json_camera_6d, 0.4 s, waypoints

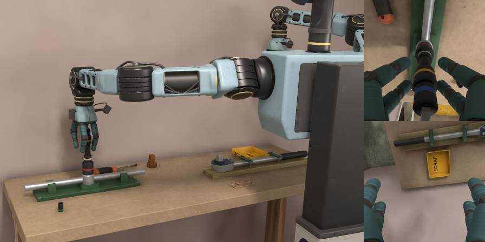R 376 -197 1794, -3 97 22, -93 5 -36, 112, tips 19 -66 131, 19 66 131, -19 66 131, -19 -66 131. L -313 79 1450, -3 97 22, 55 20 -81, 35, tips 19 25 131, 19 -26 131, -19 -25 131, -19 25 131. Base. Camera 568, 3 -97 -23
{"right": {"position": [0.376, -0.197, 1.794], "rotation": [0.358, 0.220, -0.907, -0.933, 0.053, -0.355], "gripper": 0.112, "thumb": [0.019, -0.066, 0.131], "index": [0.019, 0.066, 0.131], "middle": [-0.019, 0.066, 0.131], "ring": [-0.019, -0.066, 0.131]}, "left": {"position": [-0.313, 0.079, 1.450], "rotation": [0.833, -0.096, 0.544, 0.552, 0.202, -0.809], "gripper": 0.035, "thumb": [0.019, 0.025, 0.131], "index": [0.019, -0.026, 0.131], "middle": [-0.019, -0.025, 0.131], "ring": [-0.019, 0.025, 0.131]}, "base": [0.000, 0.000, 0.000]}

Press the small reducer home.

{"right": {"position": [0.377, -0.197, 1.794], "rotation": [0.358, 0.220, -0.907, -0.933, 0.053, -0.355], "gripper": 0.112, "thumb": [0.019, -0.066, 0.131], "index": [0.019, 0.066, 0.131], "middle": [-0.019, 0.066, 0.131], "ring": [-0.019, -0.066, 0.131]}, "left": {"position": [-0.316, 0.107, 1.456], "rotation": [0.833, -0.097, 0.544, 0.551, 0.211, -0.807], "gripper": 0.036, "thumb": [0.019, 0.026, 0.131], "index": [0.019, -0.026, 0.131], "middle": [-0.019, -0.026, 0.131], "ring": [-0.019, 0.026, 0.131]}, "base": [0.000, 0.000, 0.000]}
